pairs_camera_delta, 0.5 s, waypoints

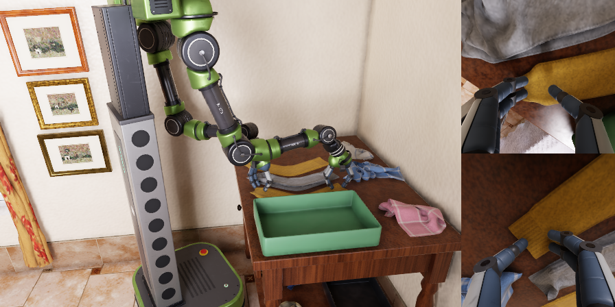R 438 127 1420, 5 90 44, -100 2 8, 32, tips 0 -25 146, 12 23 146, -12 24 147. L 125 135 1441, 5 90 43, 68 28 -68, 32, tips 0 25 146, 12 -24 147, -12 -24 147. Base. Camera 1542, -5 -90 -43

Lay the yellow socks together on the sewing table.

R: position x=+0 y=+9 z=+4 rotation rx=+0.0 ry=+0.1 rz=-0.1 grip=+1 thumb thumb_x=+0 thumb_y=+0 thumb_z=+0 index index_x=+0 index_y=+0 index_z=+0 middle middle_x=+0 middle_y=+0 middle_z=+0 | L: position x=+0 y=+10 z=+3 rotation rx=-0.1 ry=+0.0 rz=-0.1 grip=+1 thumb thumb_x=+0 thumb_y=+0 thumb_z=+0 index index_x=+0 index_y=+0 index_z=+0 middle middle_x=+0 middle_y=+0 middle_z=+0 | base forward=+0 left=+0 turn_left=+0.0
